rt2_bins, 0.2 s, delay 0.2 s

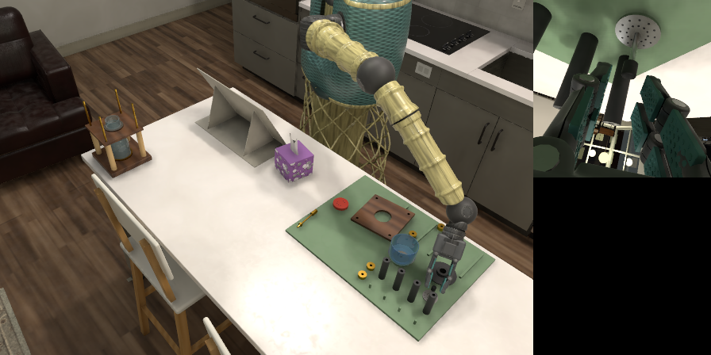R 1057 -80 87, 57 -43 -70, 60 80 0, 32. Base. Camera 1762 -724 1250, -73 13 -67, 17 99 1

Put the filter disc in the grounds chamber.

0 128 128 128 128 128 128 254 128 128 128
